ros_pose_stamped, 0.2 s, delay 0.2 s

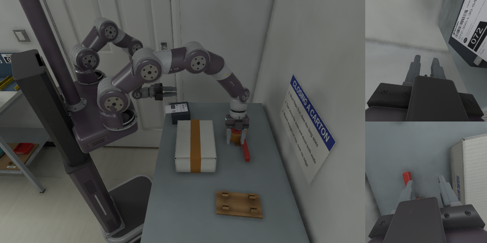R 489 -396 136, -17 -23 -96, -82 58 1, 52. L 481 114 136, 89 -45 -7, -7 3 -100, 26. Base. Camera -72 -854 868, 40 64 -66, 83 -55 -4
right_pose: {position: {x: 0.4888, y: -0.3962, z: 0.1359}, orientation: {x: 0.455, y: -0.879, z: 0.063, w: 0.129}}
right_gripper: {position: 0.0523}
left_pose: {position: {x: 0.4805, y: 0.1141, z: 0.1358}, orientation: {x: -0.383, y: 0.625, z: -0.579, w: 0.356}}
left_gripper: {position: 0.0260}
base: {forward: 0.0000, left: 0.0000, turn_left: 0.000}

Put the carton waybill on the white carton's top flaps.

right_pose: {position: {x: 0.4898, y: -0.3963, z: 0.1350}, orientation: {x: 0.455, y: -0.879, z: 0.063, w: 0.130}}
left_pose: {position: {x: 0.4818, y: 0.1138, z: 0.1354}, orientation: {x: -0.384, y: 0.625, z: -0.579, w: 0.356}}
base: {forward: -0.1007, left: -0.0205, turn_left: 0.001}
